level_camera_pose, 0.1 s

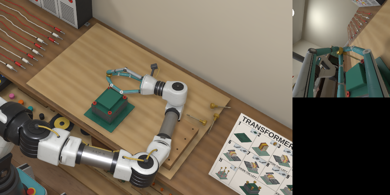R -65 1360 1114, -93 9 35, 8 100 -4, 12, tips 0 -14 199, 9 5 198, -11 5 198. Base. Camera 2343, 5 80 59, 100 -6 0
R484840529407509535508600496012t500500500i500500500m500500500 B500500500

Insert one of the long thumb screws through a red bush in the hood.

R484841529406508535506600494000t500518494i490486494m510486494
